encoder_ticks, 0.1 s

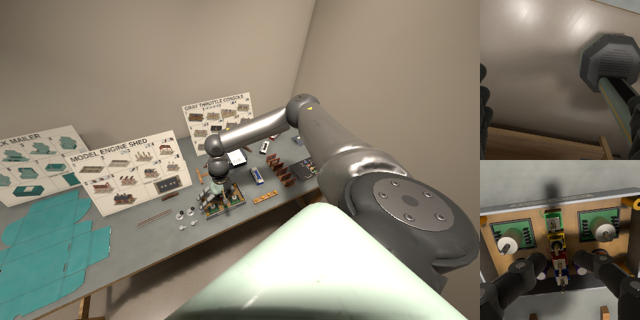R joints 81 39 -107 107 -69 -13 78, 460 -179 72, 1 2 -100, 21 98 2, 25, tips 0 -22 145, 23 101 130, 0 20 147, -23 103 129. L joints 12 146 -26 128 -48 37 -146, 317 484 384, 0 0 -100, 0 -100 0, 126, tips 0 76 145, 23 -74 147, 0 -74 147, -23 -74 147. Torso joints 867. Base. Head -34 49. Camera 118 -43 741, 54 -37 -75, -57 -82 0
2974,2492,834,3260,1263,1903,2940,25,0,-22,145,23,101,130,0,20,147,-23,103,129,2188,3705,1757,3508,1505,2473,382,126,0,76,145,23,-74,147,0,-74,147,-23,-74,147,867,0,0,2048,1656,2603

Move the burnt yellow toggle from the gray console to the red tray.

2957,2488,828,3243,1279,1892,2925,25,0,-23,146,23,103,129,0,21,147,-23,103,129,2189,3705,1757,3508,1505,2473,382,126,0,76,145,23,-74,147,0,-74,147,-23,-74,147,867,0,0,2048,1656,2603
